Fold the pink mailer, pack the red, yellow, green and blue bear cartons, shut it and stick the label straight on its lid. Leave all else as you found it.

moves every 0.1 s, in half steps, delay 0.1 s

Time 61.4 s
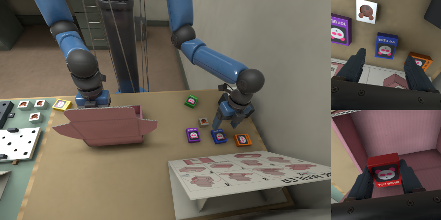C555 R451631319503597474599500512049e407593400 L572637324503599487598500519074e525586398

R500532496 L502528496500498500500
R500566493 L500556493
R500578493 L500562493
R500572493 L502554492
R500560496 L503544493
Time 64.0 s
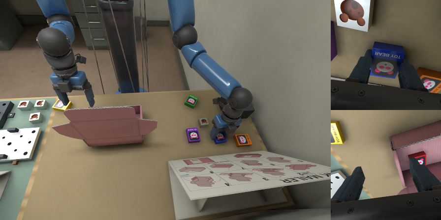C555 R425628339501598479600499499086e394594421 L572655322503599487598500520049e526585396

R418510554505514501500
R417520547505514501500
R417534536505514501500
R419546525505514501500
R449534512
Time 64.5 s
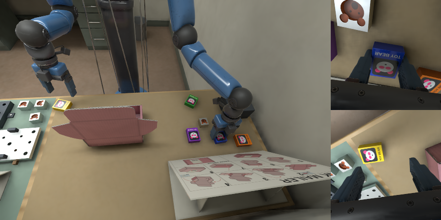C555 R402632353498599485599499485086e394591440 L572655322503599487598500520049e526585396

R482512501
R497502499500502500500
hold
hold
hold
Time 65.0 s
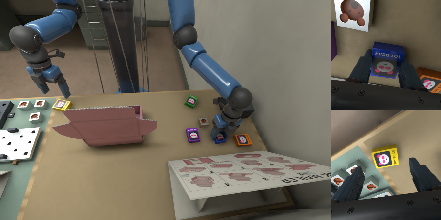C555 R396636355498599486598499481086e397590442 L572655322503599487598500520049e526585396

hold
hold
R501500497 L500498500
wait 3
L497454502
L488414503
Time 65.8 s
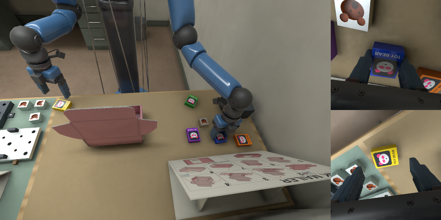C555 R396636355498599486598500481086e397590442 L572654322503599487598500520049e526585396

L463412508
R498500501 L435430513500502500500
L412456517
L400478520500502500500
L396488520500504500500
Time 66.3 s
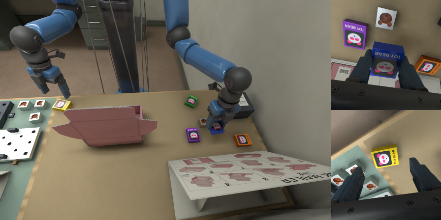C555 R395637355498599486598500481086e397590442 L559635325503599486598500519049e519589402

L397488519
L397488519501502502500
L397488519501502502500
L397488519501504502500
L397490515
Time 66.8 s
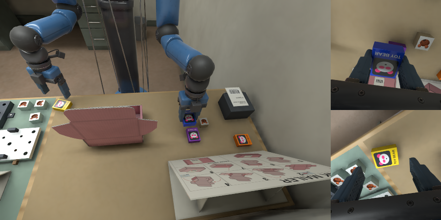C555 R395637355498599486598500481086e397590442 L531632330503599486599499517049e508593413

L395494504501502502500
L395496492500504500500
L395500481
L398502473499502503500
L398502470499502503500
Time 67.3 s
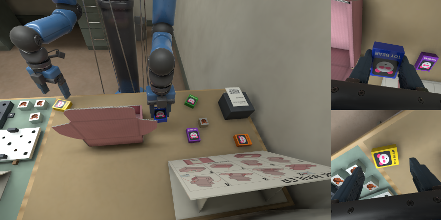C555 R395637355498599486598500481086e397590442 L502630331503599487599499514049e504593415

L398502470501504502500
L399504472
L405502473
L441500484
L481500495
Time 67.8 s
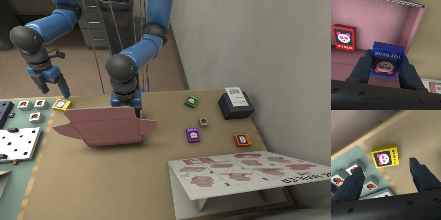C555 R395637355498599486598500481086e397590442 L475631323503599487599499512049e497591405

hold
L503500501
hold
hold
R498530497500498500490 L500536496
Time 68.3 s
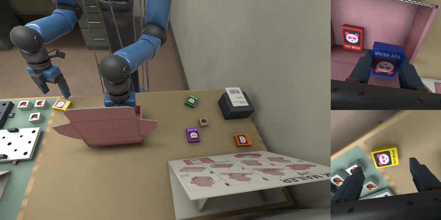C555 R396636355498599486598500481086e397590442 L473631322502599487599500512049e496591404

R496560493 L499572491
R496564493500498500500 L500580493498502501500
R497554495 L500570493
R499544494 L501558495500500500500
R500534496 L501542497
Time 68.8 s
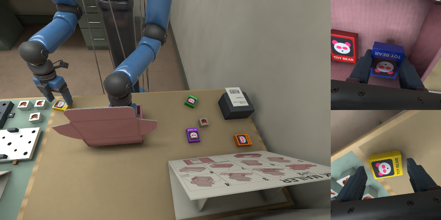C555 R395650353498599486598500483076e398590441 L473648320501599486599500511049e496591405

R499518498 L500522500
L500506500
hold
R500500500500500500484 L500500500500500500510
R500500500
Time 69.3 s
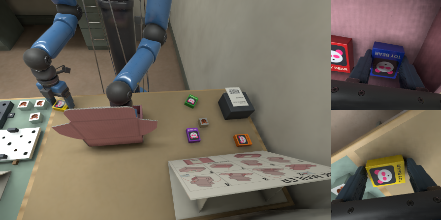C555 R395654353498599486598500483076e398591441 L473654320502599487599500511049e496591404

hold
hold
L501492502
R500500500500500500497 L500456504
L500418507500500500527
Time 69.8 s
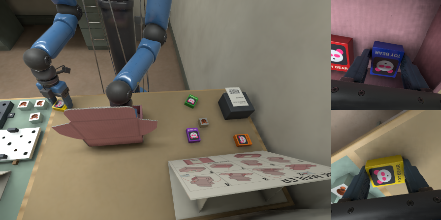C555 R395654353498599486598500483061e398591440 L473652320502599487599500511059e496591404

R500500500500500500496 L504402514
R500500500500500500509 L513408525
L531432544
L550456564500498500500
L560478574500484500500
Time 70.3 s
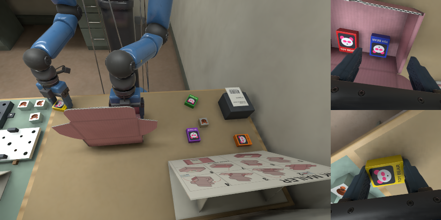C555 R395654352498599486598500483060e398591440 L477630328501599486599500511086e498592408

L565494578502470499500
L566500579502464499500
L565500578502464499500
L564500576502464499500
L566502575500464500500
